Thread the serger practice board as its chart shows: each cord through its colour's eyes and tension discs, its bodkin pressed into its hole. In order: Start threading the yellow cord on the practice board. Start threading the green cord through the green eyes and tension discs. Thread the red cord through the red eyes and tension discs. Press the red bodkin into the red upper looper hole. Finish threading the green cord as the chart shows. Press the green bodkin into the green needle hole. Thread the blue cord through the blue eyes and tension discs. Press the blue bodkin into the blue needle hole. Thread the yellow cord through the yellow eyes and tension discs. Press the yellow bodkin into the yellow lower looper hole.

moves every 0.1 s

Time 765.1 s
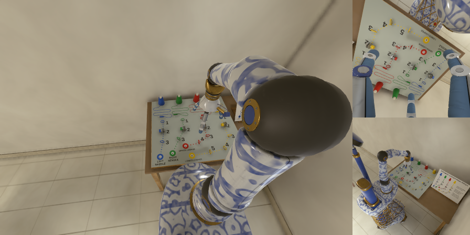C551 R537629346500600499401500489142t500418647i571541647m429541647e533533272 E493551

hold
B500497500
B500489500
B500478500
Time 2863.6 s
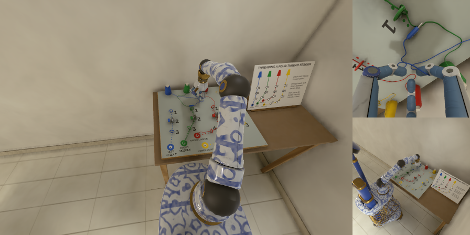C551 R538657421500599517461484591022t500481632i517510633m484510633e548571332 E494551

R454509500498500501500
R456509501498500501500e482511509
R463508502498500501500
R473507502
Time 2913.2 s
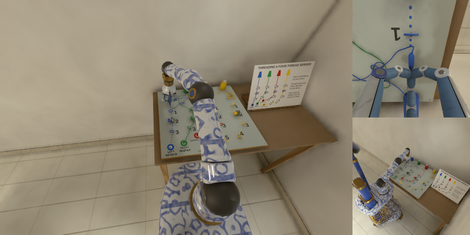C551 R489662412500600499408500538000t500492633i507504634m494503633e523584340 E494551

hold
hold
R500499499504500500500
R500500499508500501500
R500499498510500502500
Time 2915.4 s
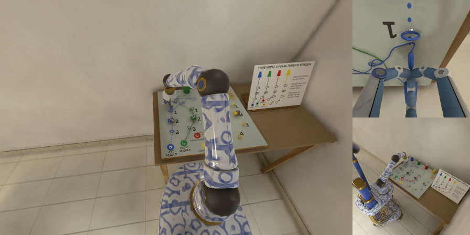C551 R489662411495594535408482535000t500492633i507503634m494503633e528564328 E494551

R500501497
R500502496499502499500
R501502496498502499500
R501501496
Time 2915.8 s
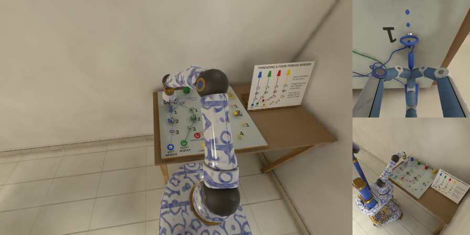C551 R489663409497594533409484538000t500492633i507503634m494503633e527564328 E494551

R501501495
R501501494
R501501494
R501501494
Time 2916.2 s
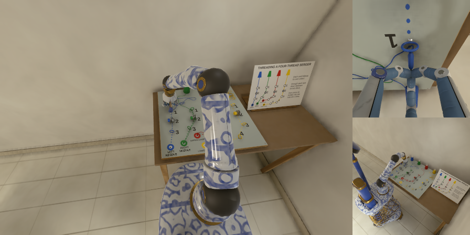C551 R489664407497594533409484538000t500492633i507503634m494503633e527562327 E494551

R501501494499500500500
R501501493
R501501493
R501501494
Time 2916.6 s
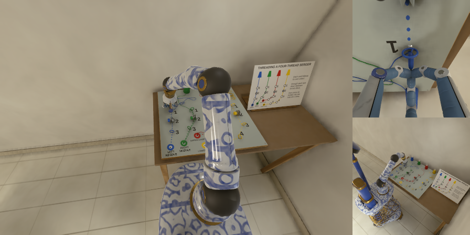C551 R490664404497595532409484538000t500492633i507503634m494503633e527561326 E494551

R501502494
R501502494
R501502494
R501501495499500500500
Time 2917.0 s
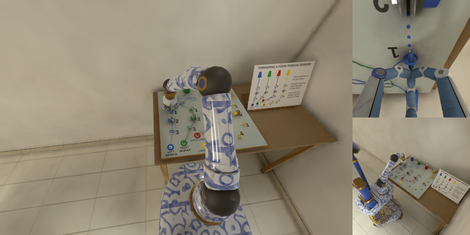C551 R490665401497595532409484538000t500492633i507503634m494503633e527560325 E494551

R500501495
R501501495
R501501496
R501502497
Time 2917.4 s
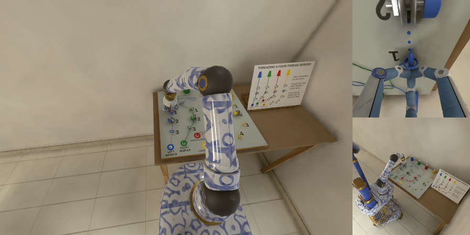C551 R490666399497595531409484538000t500492633i507503634m494503633e527559324 E494551

R500502497
R500502497
R500502498
R500502499
